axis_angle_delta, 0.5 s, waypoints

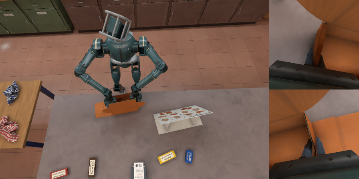R 564 -106 25, 35 6 -93, 15 -99 -1, 16. L 522 133 24, 30 5 -95, 17 -99 0, 9. Base. Camera 1012 161 1414, -42 -3 -91, 2 100 -4

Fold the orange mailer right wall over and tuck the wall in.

right position: 0.7 -3.2 9.7; rotation: 0.59 -0.78 0.22 1.3; gripper: 2.0
left position: 0.1 0.0 -1.2; rotation: 0.20 -0.98 -0.02 2.7; gripper: 0.0
base: 0.0 0.0 0.0
